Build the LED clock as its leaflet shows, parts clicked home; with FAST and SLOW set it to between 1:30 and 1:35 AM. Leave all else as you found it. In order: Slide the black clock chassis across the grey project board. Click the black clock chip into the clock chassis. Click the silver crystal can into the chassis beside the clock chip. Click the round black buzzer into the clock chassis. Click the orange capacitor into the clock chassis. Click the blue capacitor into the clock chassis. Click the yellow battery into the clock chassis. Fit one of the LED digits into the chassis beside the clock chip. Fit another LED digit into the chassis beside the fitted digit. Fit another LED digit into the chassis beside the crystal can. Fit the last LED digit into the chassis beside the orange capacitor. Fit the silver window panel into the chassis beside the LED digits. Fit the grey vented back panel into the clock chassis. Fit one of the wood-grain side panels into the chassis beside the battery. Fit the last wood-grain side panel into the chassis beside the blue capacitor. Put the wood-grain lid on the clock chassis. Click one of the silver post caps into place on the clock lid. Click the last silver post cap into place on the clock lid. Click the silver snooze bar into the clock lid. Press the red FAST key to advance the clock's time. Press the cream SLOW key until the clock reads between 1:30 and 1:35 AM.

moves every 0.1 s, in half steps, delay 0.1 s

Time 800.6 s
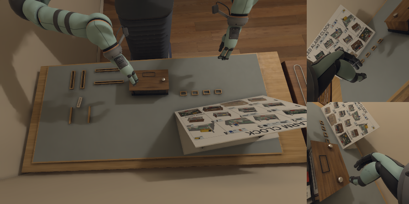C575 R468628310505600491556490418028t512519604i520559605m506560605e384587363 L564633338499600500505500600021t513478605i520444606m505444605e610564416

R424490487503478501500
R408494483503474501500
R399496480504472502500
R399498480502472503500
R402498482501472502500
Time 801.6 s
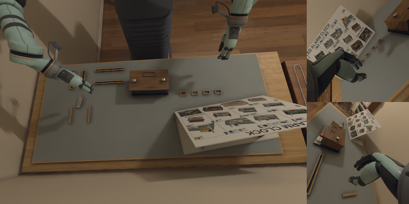C575 R422629301505600498587495451029t512519605i520560605m506560605e367588377 L563633338500600500505500600021t513478605i520444606m505444605e610564416

R442516489500482504500
R448520492502482503500
R454524493501484502500
R462526495499486503500
R465526496499488503500
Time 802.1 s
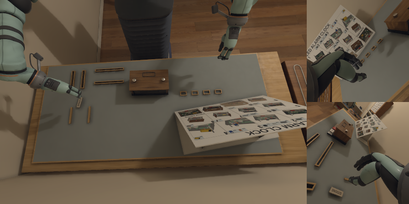C575 R409635298503600499594496465029t512519605i520560605m506560605e369592375 L563633338500600500505500600021t513478605i520444606m505444605e610564416

R472530496499488503500
R477534497499488503500
R483538499499488503500
R486540499502488503500
R488544500502486503500
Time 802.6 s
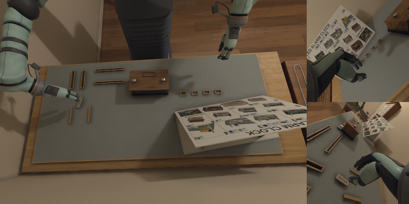C575 R402645296502600499597498476029t512519605i520560605m506560605e374596372 L563633338500600500505500600021t513478605i520444606m505444605e610564416

R494544501499486503500
R498534501
R499522503498498501500
hold
hold
